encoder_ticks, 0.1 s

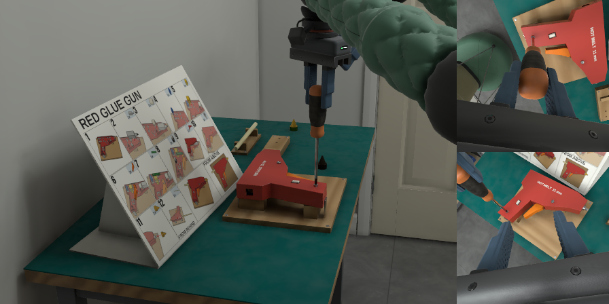R joints 130 44 -97 135 -94 58 -115, 563 0 290, 55 45 -71, 60 -80 -5, 50. L joints 121 48 -94 120 -64 96 -59, 597 162 253, 1 1 -100, 75 -66 0, 28. Torso joints 447. Base. Camera 574 1326 594, 16 -92 -36, -99 -16 -3
3524,2548,947,3586,979,2713,744,50,3430,2596,973,3411,1324,3143,1378,28,447,0,0,2048

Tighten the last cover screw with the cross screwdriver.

3524,2548,947,3586,978,2713,745,50,3392,2598,1014,3412,1313,3165,1052,16,447,0,0,2048
